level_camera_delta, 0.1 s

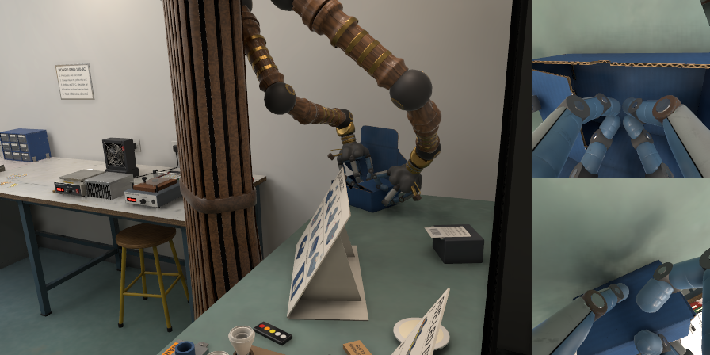R 436 593 1678, -37 82 44, -70 -55 44, 17, tips 0 0 179, 34 0 132, -2 36 130, -100 0 179. L 357 560 1798, 21 93 -29, -94 27 20, 11, tips 0 16 180, 15 0 178, 0 -15 179, -16 1 180. Base. Camera 629, -1 27 96, 100 5 0

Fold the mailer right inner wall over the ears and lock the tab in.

R498504499499499497498t500501500i500500500m502498501r501492502 L497484498499503496499t500499499i500500500m500500500r502499499 B500500500
